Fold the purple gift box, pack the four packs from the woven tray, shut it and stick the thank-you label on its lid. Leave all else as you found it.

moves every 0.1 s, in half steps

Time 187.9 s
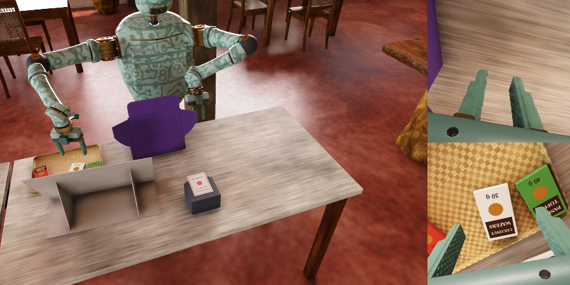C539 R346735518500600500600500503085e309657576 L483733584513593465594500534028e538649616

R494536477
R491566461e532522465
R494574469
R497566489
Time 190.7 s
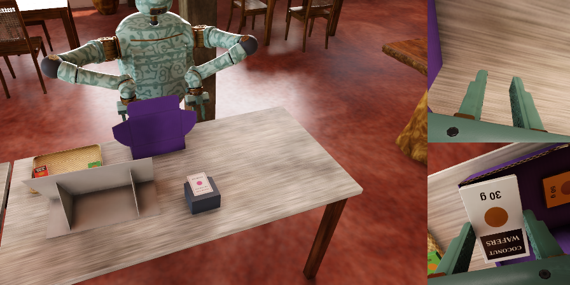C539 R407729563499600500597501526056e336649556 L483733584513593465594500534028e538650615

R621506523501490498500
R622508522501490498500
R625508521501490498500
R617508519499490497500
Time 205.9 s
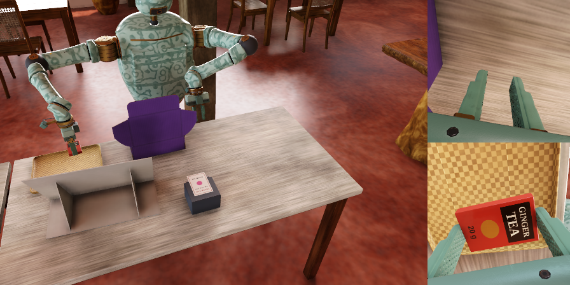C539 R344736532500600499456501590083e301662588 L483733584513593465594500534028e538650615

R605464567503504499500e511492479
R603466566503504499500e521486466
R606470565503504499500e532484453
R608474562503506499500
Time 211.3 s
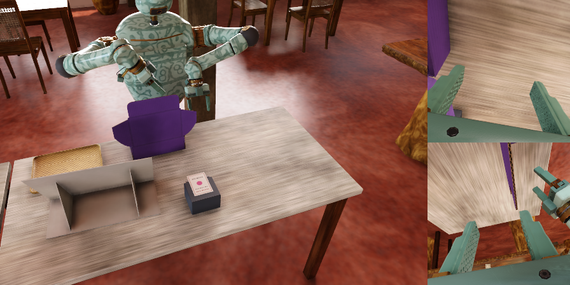C539 R444667536553582521465498594050e352647551 L483721583513593465594500534080e539640619

R484504483500500500500
L501498503
hold
hold
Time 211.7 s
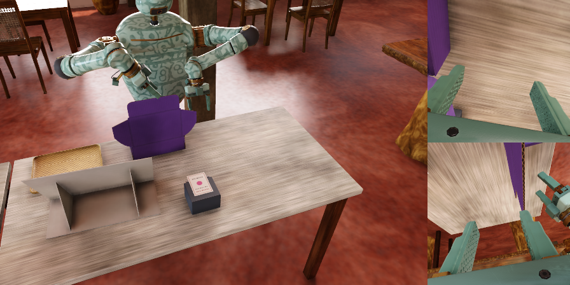C539 R442668534553582522465498594050e351647551 L483721584513593465594500534080e539640619

R500498500
hold
L499500502
hold
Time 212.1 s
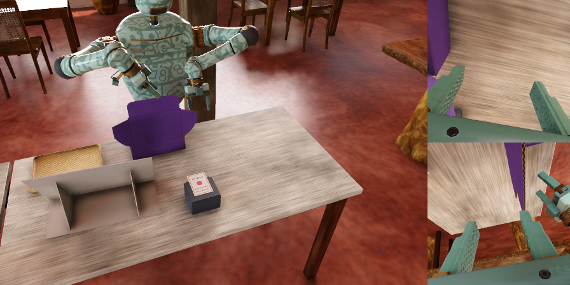C539 R442668534553582521465498594050e351647551 L483721584513593465594500534080e539640619

hold
hold
hold
B494496500
B485490499
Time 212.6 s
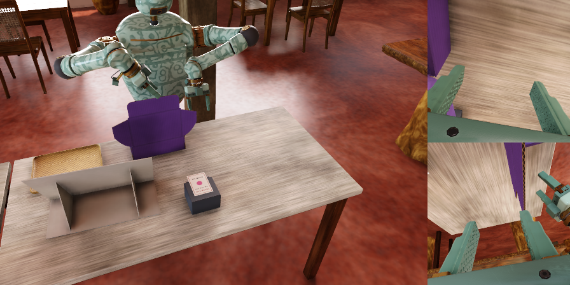C539 R442668534553582522465498594050e350647552 L482722584512593465594500534080e538640620

B475484499
B467479499
B461475498
B459474498
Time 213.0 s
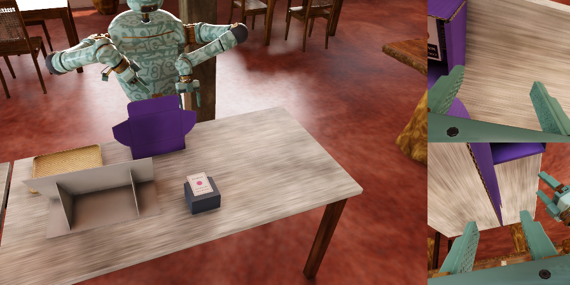C539 R428668544553582521466498594050e337647562 L469721593512593465594500534080e525640629

B460475498
B463476499
B469480499
B479486499
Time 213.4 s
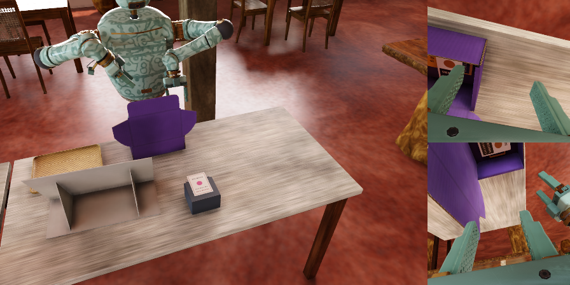C539 R412668555553582521466498594050e322647573 L453721605513593465594500533080e510640639

B489493499
hold
hold
hold
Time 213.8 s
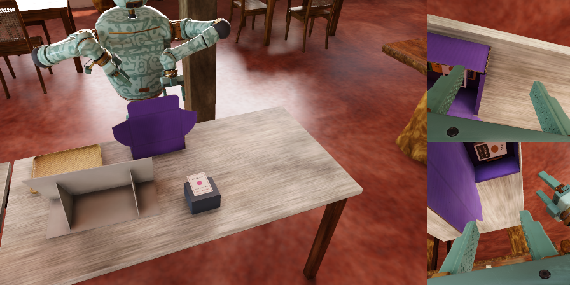C539 R410668556553582521466498594050e319647575 L451721606512593465594500533080e507640641

hold
R502496488 L502504483499524502500
R508496472 L509508462497550501500
R512494468 L513510455497560501500
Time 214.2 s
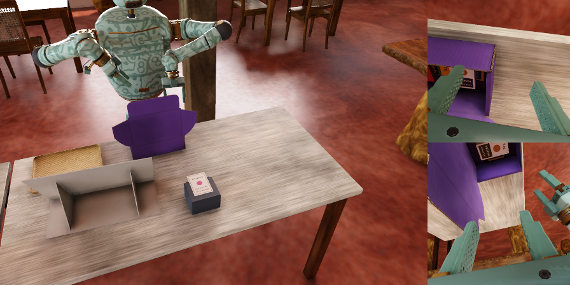C539 R410667554553582521466498594050e321647575 L451722602506593463599500516080e511644644

R510494469 L510510456496560503500
R507498470 L507510456496560503500
R509504471 L509508457496560503500
R507510470 L509508457496560503500
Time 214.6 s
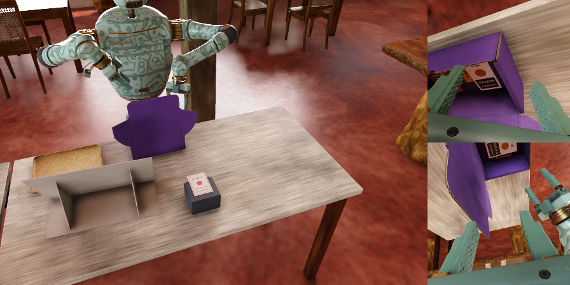C539 R412667547553582521466498594050e327647574 L453724593488592463596501472080e517650650

R506514472 L509510457496560503500
R507516474 L508508459495560502500
R508520477 L510508460495558502500
R506522476 L512510461497558501500
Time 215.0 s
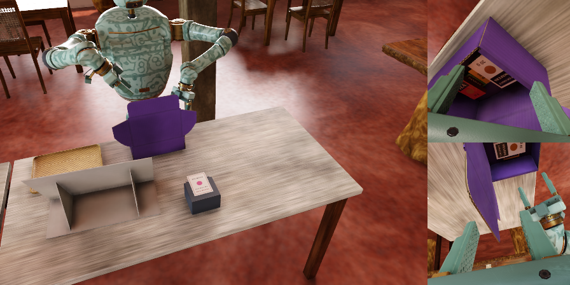C539 R414671541553582521466498594050e331649573 L455727583472591470574501433080e518656650

R506522476 L511510463497560501500
R506522476498500499500 L509508462495560502500
R506520480 L510508464495556502500
R504512488 L507506479497536501500
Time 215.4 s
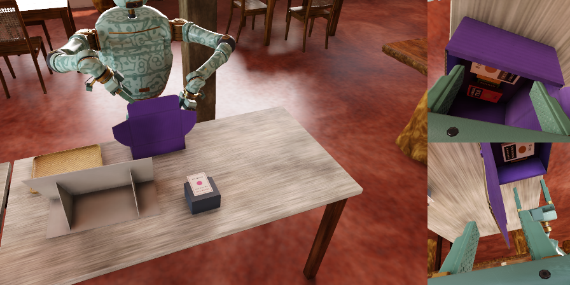C539 R415676536553582521466498594050e335651572 L458729575461591484539500408080e514662645

hold
hold
hold
hold
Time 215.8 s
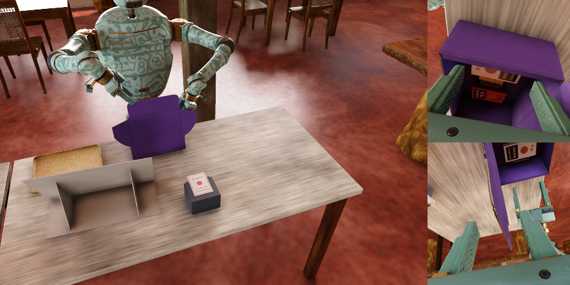C539 R415677535553582521466498594050e335651572 L458729574460591486534500406080e513663644

hold
R497498501
hold
hold
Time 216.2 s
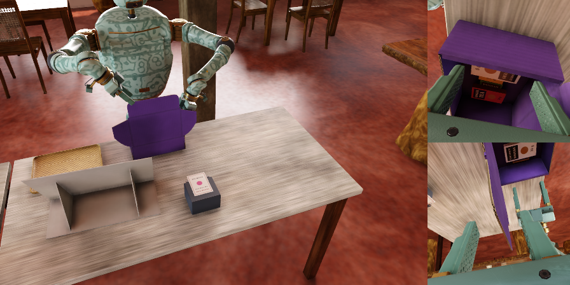C539 R415677535553582521466498594050e335651572 L458729574460591486534500406080e514663644

hold
R514522507 L499510502
R528546515 L498522504
R532550517 L497530501
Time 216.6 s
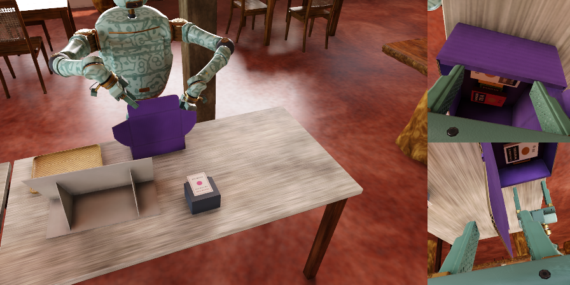C539 R419683537553582521466498594050e336654572 L458732575460591486534500406080e513665644

R526536511501500498460 L497528501
R514520507501500498460 L497516501
R503506504500500500468 L499508502
hold
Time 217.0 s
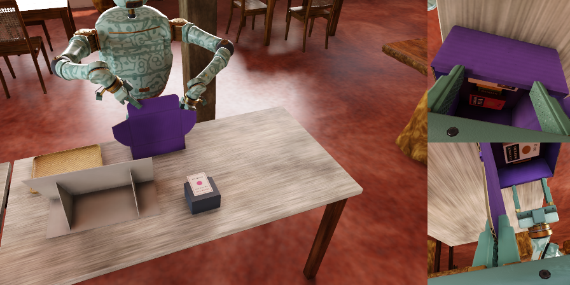C539 R422687538554582521466498594002e337657572 L458735574460590485534499406080e513667644

R500500500496502498500
R496502507477502492500e454504501
R493502514456500486500
R491506518445500480500
